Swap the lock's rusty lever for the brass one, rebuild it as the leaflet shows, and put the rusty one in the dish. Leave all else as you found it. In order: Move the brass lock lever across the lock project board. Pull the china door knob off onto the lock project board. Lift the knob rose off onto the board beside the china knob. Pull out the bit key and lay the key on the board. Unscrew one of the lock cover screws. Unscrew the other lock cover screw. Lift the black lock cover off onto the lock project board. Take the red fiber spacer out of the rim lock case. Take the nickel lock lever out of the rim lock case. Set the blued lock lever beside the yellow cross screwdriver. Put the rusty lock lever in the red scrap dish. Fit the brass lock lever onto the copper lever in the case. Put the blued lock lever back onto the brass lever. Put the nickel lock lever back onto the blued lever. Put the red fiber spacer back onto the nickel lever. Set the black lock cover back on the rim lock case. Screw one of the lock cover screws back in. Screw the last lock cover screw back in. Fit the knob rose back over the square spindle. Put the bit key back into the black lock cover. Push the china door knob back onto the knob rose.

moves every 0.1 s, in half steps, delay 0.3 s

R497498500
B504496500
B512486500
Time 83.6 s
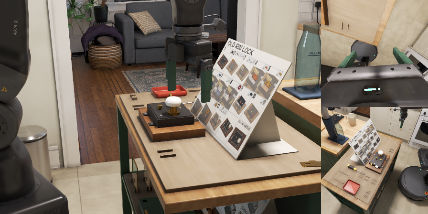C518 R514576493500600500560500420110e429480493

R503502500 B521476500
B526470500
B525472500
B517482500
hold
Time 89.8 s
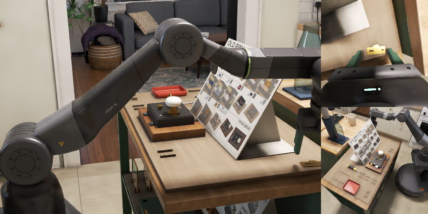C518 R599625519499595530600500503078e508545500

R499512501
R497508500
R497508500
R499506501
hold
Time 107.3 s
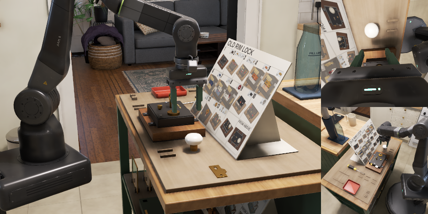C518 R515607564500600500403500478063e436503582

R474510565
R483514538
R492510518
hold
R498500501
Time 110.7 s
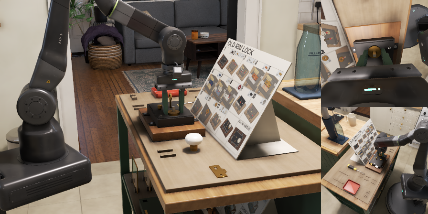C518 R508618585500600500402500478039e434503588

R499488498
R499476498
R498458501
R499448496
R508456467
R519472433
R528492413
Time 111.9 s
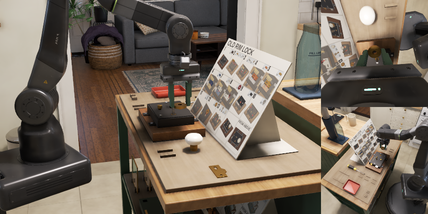C518 R514609565500600500402500478039e438504581

R497566500
R496546501
R496528501
R498516501
R498506501
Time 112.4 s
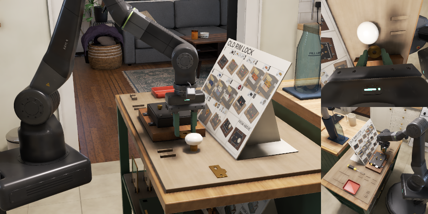C518 R516629560500600500402500478039e450509579

hold
hold
R498498501500500500511
hold
hold
hold
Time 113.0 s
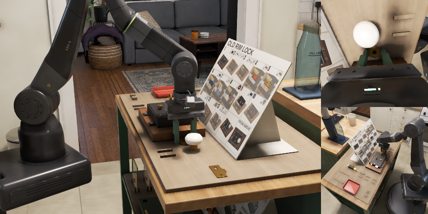C518 R516633560500600500402500478039e451510579

hold
hold
R497478500
R497456500
R497436500499494498500
R497424503496486498500
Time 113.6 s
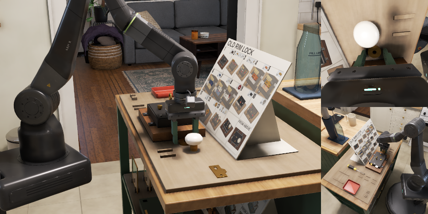C518 R516631560500600500402500478050e450509579

R492412509489474496500
R489408518485462495500
R484426527483452493500
R483454533484444490495
R481476540483440486500
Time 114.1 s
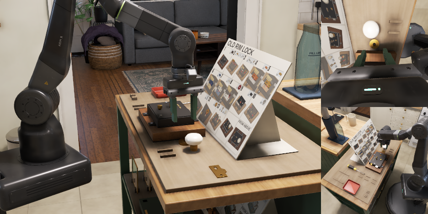C518 R514610562503600493408500460050e435503582

R479484547484440485495
R475490553486440483500
R475494556487440482500
R474494559490442479500
R474494562493442480500
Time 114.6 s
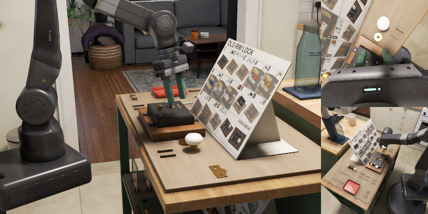C518 R510602573523596485443500418045e417498585

R474494565496440480500
R474496565499440480500
R478500564500442479500
R484506561501448480500
R495516549504468489500
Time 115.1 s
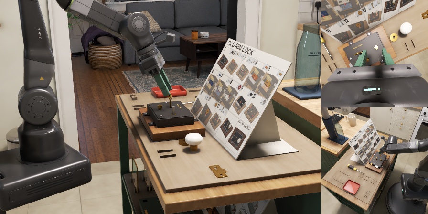C518 R503601590546589498497499400045e401497582

R504524536
R507518520
hold
hold
hold
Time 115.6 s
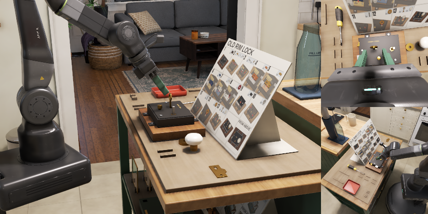C518 R502605602553584511522500402045e401497582

hold
R500500500
hold
R502502499
hold
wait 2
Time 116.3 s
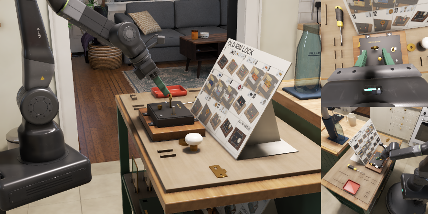C518 R502605602553584512522500402045e401497582

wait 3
R506508500
R510518502
R513524502
R511522504
R508516503
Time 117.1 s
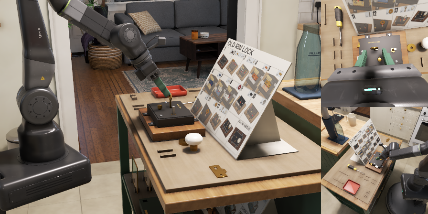C518 R503607602553584512522500402045e404497584

R507510502
hold
hold
R497498500500498500493
hold
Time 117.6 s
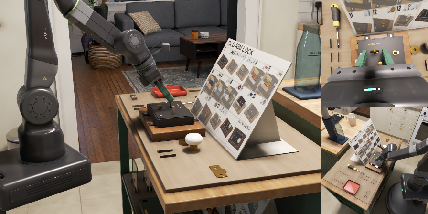C518 R506611603553584512522500402045e410498586

R500500500
hold
hold
hold
hold
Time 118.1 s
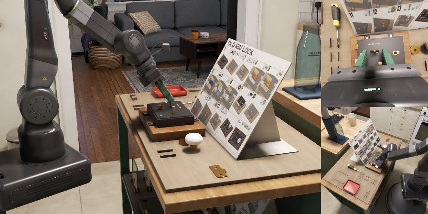C518 R506611602553584512522500403045e410498586

hold
R500498500500500500493
hold
R498500501499500498493
hold
R497500500500500500493
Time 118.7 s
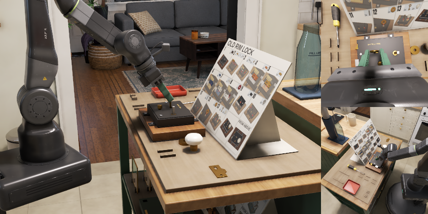C518 R506611602553584512522500403031e410498586

hold
R500500500
hold
hold
R500488500
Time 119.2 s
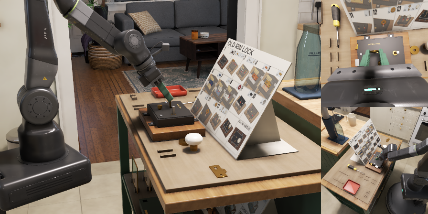C518 R505611602553584512522499403026e410498586

R500472500
R498456501
R499446498500502500500
R498442486500506506500
R498448473499514511500
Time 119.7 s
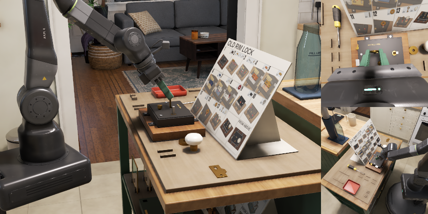C518 R506607602553584512522499403026e405497584

R495470457497526521500
R494494444496536532500
R493506437497542537500
R491512434500544537500
R489514433504544536500
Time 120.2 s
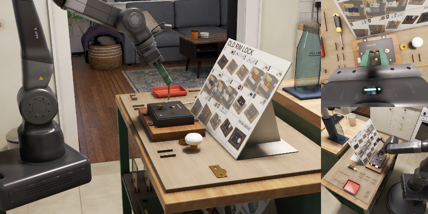C518 R504595595544590504508500400026e401497582

R491514434507542536500
R491512437509542535500
R492510438512542535500
R490510440516544534500
R492510441517544533500
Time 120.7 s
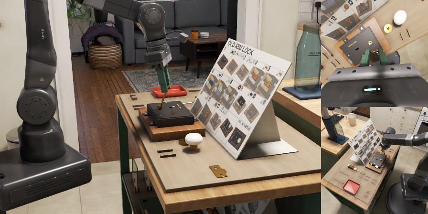C518 R502598578511599497468501405026e415498584

R492508441519542528500
R493508443523542527500
R493508446525542526500
R496506446527542525500
R497506447528542521500
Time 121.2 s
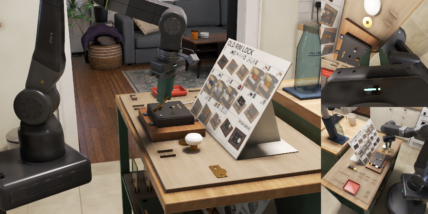C518 R500601561483597516433501426026e433502577

R499508450531542518500
R499510456531542515500
R500516460533542514500
R503534458533540511500
R505554454533540508500
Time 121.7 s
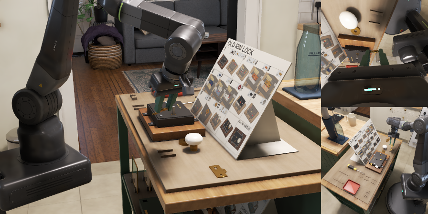C518 R499603547478584550409501459026e445509561

R506574461532538504500
R505584472530536501500
R503578485521526500500
R501562492510514499500
R502540499503506500500
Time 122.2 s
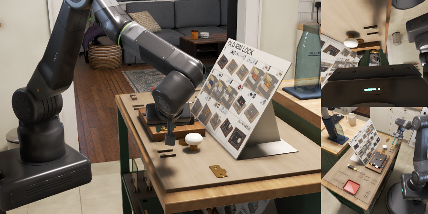C518 R501618535497561579400500495026e455522540

R498522501500502500500
R498508501
hold
hold
hold
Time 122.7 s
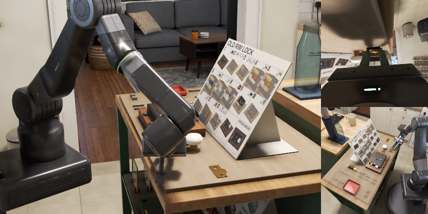C518 R501630534505555583400501506026e458528534

hold
hold
R497498503
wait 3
R500498503500500500516
hold
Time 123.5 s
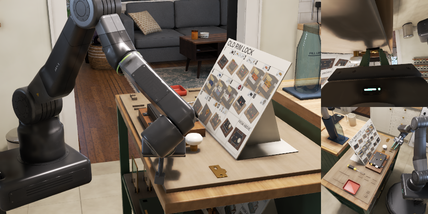C518 R501630534505555583400501505026e458528534

hold
hold
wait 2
R503472497483516502500
R505444496470528502500
R500422506477520501500
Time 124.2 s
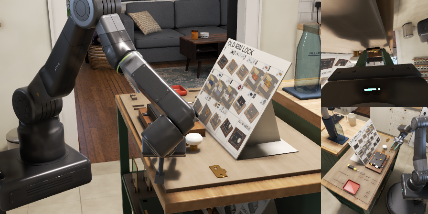C518 R501630534505555583400501505042e458528534

R499420517491510502500
R499430538487514503500
R498446562477524507474
R495468580469530510500
R495490586466532513500
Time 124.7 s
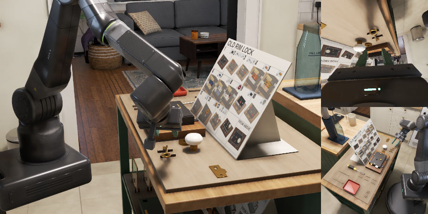C518 R502612537517570570403501523042e442511550

R495502589466532513500
R493504590468532515500
R490504590470534518500
R490504590472534519500
R491514587473532521500
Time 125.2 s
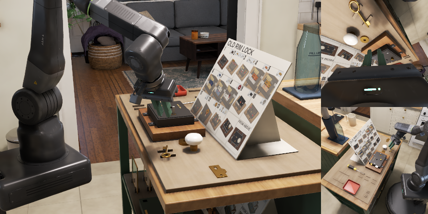C518 R501609560523589539414500551016e422500574

R490526577476532521500
R489532546475536527500
R492532512475538529500
R495526497483528520500
R496516498491516511484
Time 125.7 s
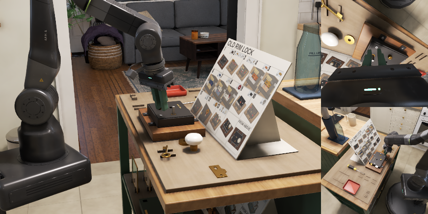C518 R498614581510599509434500575016e420499584

R496506498
hold
R497500500
hold
hold
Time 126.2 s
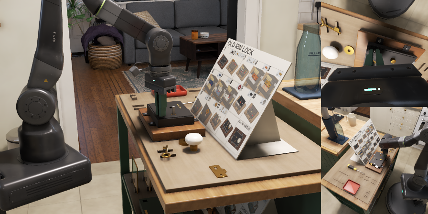C518 R498618580500600499445501583007e426500586

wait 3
R497500500
hold
hold
R497500500501454502500
R497500500501408502500
R499500498500392500500
R499500498498390501500
R499500498498390501500
R499500498500390500500
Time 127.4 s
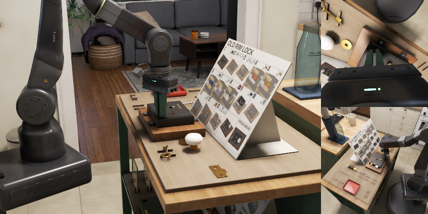C518 R498618580500600500414500552007e426500586

R500500500500390500500
R500500500499390498500
R500500500500390500500
R500500500500390500500
R500500500500390500500
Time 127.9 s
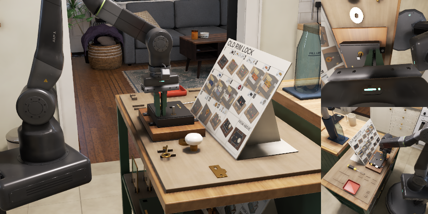C518 R497618580500600500412500452007e426500586

R500500500499388498500
R500500500500388500500
R500500500500390500500
R500500500500390500500
R500500500499390498500
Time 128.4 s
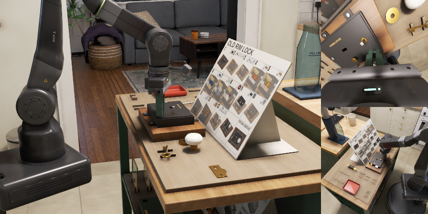C518 R497618580500600500498500400007e426500586

R500500500499390498500
R500500500500390500500
R500502500500390500500
R498502501500390500500
R498502501500390500500
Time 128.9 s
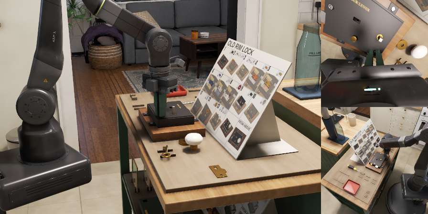C518 R497618580500600500585500448007e426500586

R498502501500390500500
R498502501500390500500
R498502501500390500500
R498502501500390500500
R498502501500398500510
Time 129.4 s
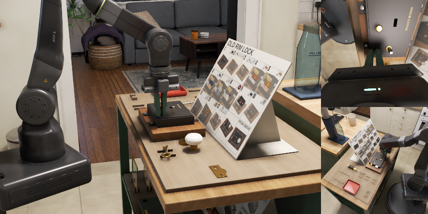C518 R498618580500600500588500547007e426500586

R498502501500436500507
R498502501500476500500
hold
hold
hold
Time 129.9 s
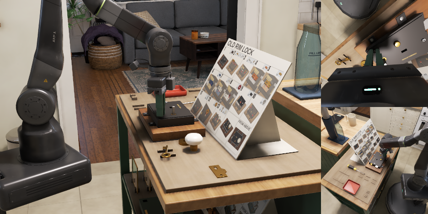C518 R498618580500600500527500596007e426500586

hold
hold
R497498500500548500500
R499498498500594500500
R500500500500608500500
R498500501500610500500
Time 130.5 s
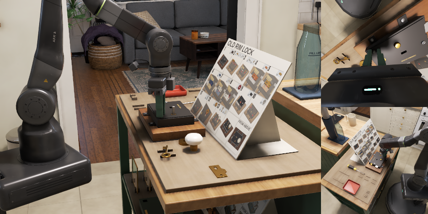C518 R498618580500600500530500595014e426500586

R498498501499610498500
R498498501499610498500
R498500501500610500500
R499500498500610500500
R499500498500610500500
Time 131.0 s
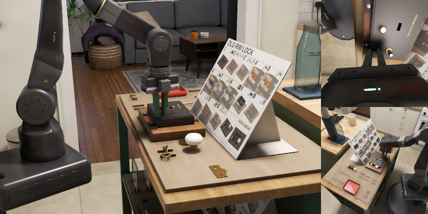C518 R498618580500600499597500523014e426500586

R498498501500610500500
R498498501500610500500
R498500501502610499500
R499500498502610499500
R499498498500610500500
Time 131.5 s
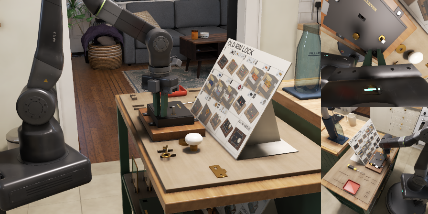C518 R498618580500600499569500427014e427500586

R498498501500610500500
R498500501500610500500
R498500501500610500500
R500500500500610500500
R498500501500610500500
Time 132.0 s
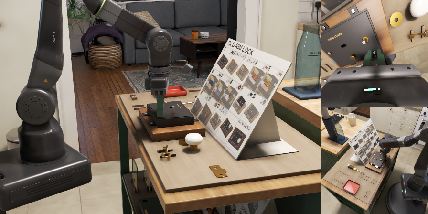C518 R498618580500600500471500404014e426500586

R497498500500610500500
R497498500499610498500
R500500500499610498500
R500500500502610499500
R500498500502610499500
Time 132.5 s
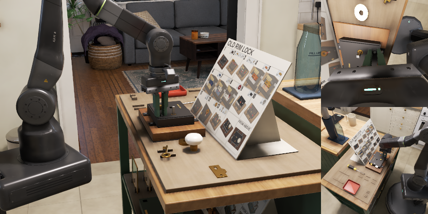C518 R497618580500600500403500477014e426500586

R498498501500610500500
R498500501500602500500
R498500501499562498500
R497500500499522498500
R497498500500504500500
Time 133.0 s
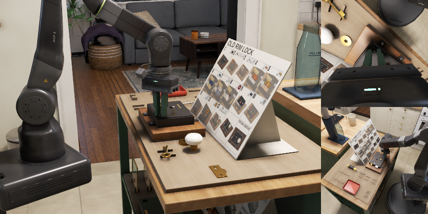C518 R498618580500600500431500572014e427500586

R500498500500500500486
hold
hold
R497500500
hold
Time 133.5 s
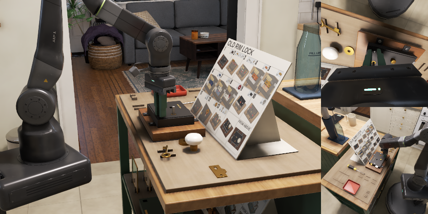C518 R498618580500600499445501584014e426500586

hold
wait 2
R497500500500454500500
R497500500500406500500
R497500500498390501500
R499500498498390501500
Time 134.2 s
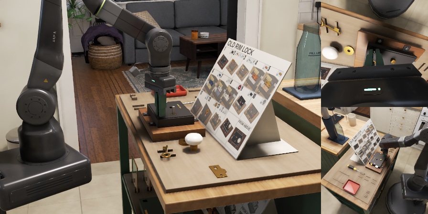C518 R498618580501600500442501581007e426500586

R499500498498390501500
R499500498500390500500
R499500498500390500500
R499500498498390501500
R500500500498390501500
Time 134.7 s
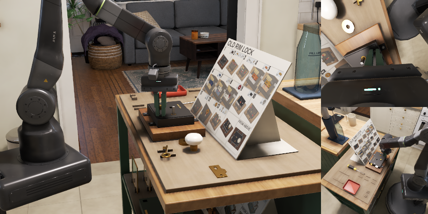C518 R497618580500600499400500492007e426500586

R500500500498390501500
R500500500500390500500
R500500500500390500500
R500500500500390500500
R500500500500388500500
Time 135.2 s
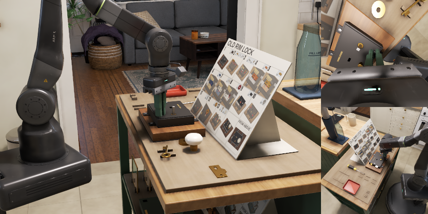C518 R497618580500600500448500415007e426500586

R500500500500388500500
R500500500500390500500
R501500502499390498500
R501500502499390498500
R501500502500390500500
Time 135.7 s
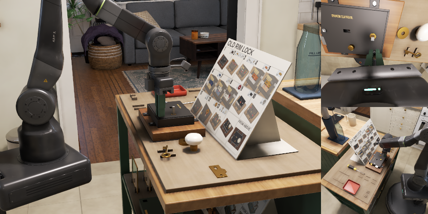C518 R497618580500600500557500418007e426500586

R500500503500390500500
R498500501500390500500
R498500501500390500500
R498500501500390500500
R498500501500390500500
